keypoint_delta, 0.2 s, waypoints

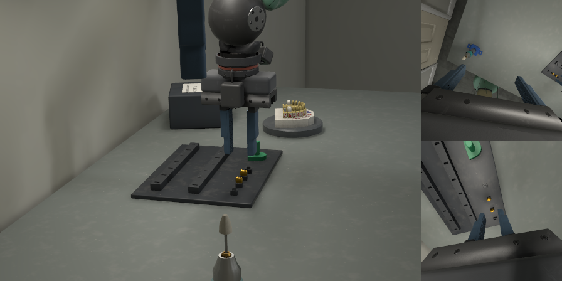R 35 362 1074, 0 100 1, 95 0 -32, 28. L -19 119 627, 0 100 0, -1 0 100, 110. Base. Camera 437, -1 31 95, 100 4 0

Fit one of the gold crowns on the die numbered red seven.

R496510487499500498500500501 L500500500 B500500500
